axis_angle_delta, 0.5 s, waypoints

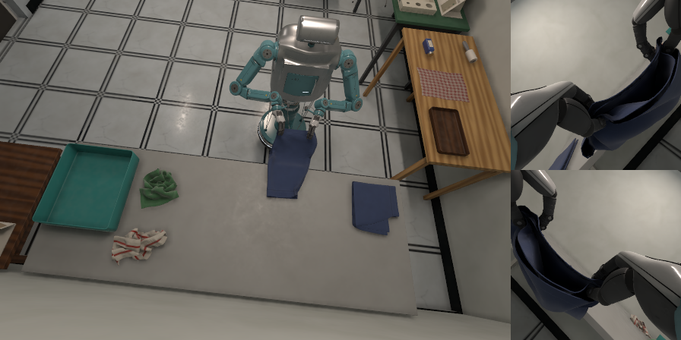R 493 -103 913, 65 11 -75, 73 16 66, 1, tips 16 41 123, 21 56 125, 4 56 124. L 495 76 911, 65 -12 -75, -73 20 -66, 2, tips 16 -39 123, 20 -56 124, 4 -57 125. Base. Camera 1299 -262 2195, -39 2 -92, -9 99 6

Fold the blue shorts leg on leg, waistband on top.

right position: 2.9 0.1 3.0; rotation: -0.23 0.96 0.14 15.4; gripper: 0.0; thumb: 0.1 1.2 -0.4; index: 0.0 -1.0 -0.4; middle: 0.0 -0.3 -0.1
left position: 2.9 0.1 3.1; rotation: 0.22 0.97 -0.10 15.4; gripper: 0.0; thumb: 0.1 -1.1 -0.4; index: 0.0 0.8 -0.3; middle: 0.0 0.3 -0.1
base: 0.0 0.0 0.0
